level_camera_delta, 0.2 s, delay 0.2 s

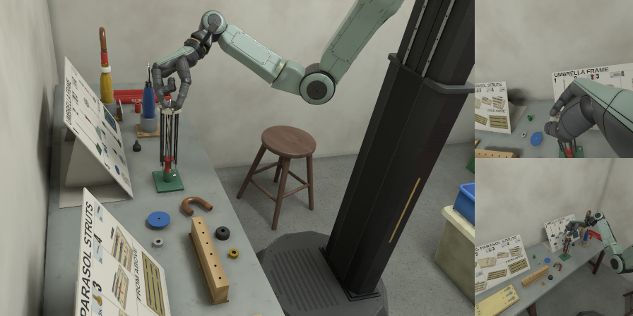R -120 478 948, 14 70 -70, -99 4 -17, 8, tips 20 36 149, 21 72 150, 8 54 77, -13 52 69. Base. Camera 757, 6 55 83, 99 -12 0

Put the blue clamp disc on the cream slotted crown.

R483485442508510503524t499482500i498519500m500498510r500498509
